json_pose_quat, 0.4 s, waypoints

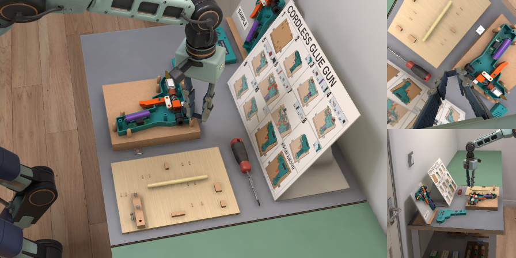R 587 -125 931, 0 0 -100, -82 58 0, 24. Base. Camera 338 -1027 1880, 17 66 -73, 97 -23 3
{"arm": {"position": [0.587, -0.125, 0.931], "rotation": [0.000, -0.460, 0.888, -0.002], "gripper": 0.024}, "base": [0.000, 0.000, 0.000]}

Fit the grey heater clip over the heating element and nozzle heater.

{"arm": {"position": [0.565, -0.011, 0.926], "rotation": [0.000, -0.629, 0.778, 0.000], "gripper": 0.015}}
